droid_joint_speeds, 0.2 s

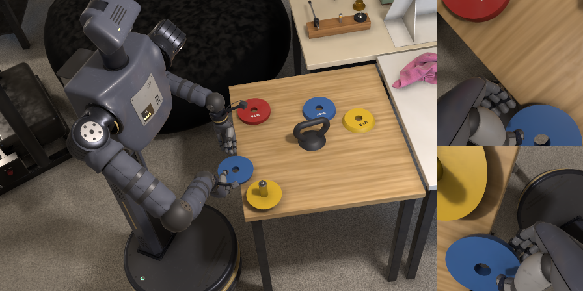R joints 55 9 -127 92 33 -27 -163, 258 126 23, -17 91 -37, 11 -36 -93, 34, tips 15 22 124, 21 71 125, 4 71 125, -13 71 122, -27 74 109. L joints -43 13 4 123 17 -71 117, 229 242 42, 38 -61 -70, 23 -66 71, 35, tips 15 -22 125, 21 -72 125, 4 -71 125, -12 -72 122, -28 -74 110. Torso joints 811. Base. Camera 974 -872 1640, -38 53 -76, 89 44 -14

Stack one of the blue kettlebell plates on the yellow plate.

[0.01, -0.01, -0.01, -0.01, 0.02, 0.01, 0.00, 0.80, 0.000, 0.000, 0.000, -0.005, -0.001, 0.003, 0.000, 0.000, 0.000, 0.000, 0.000, 0.000, 0.000, 0.000, 0.000, -0.11, 0.01, 0.13, -0.40, 0.67, 0.59, 0.45, 0.64, 0.000, 0.000, 0.000, 0.000, 0.000, 0.000, 0.000, 0.000, 0.000, 0.000, 0.000, 0.000, 0.000, 0.000, 0.000, 0.000, 0.000, 0.000, 0.00]
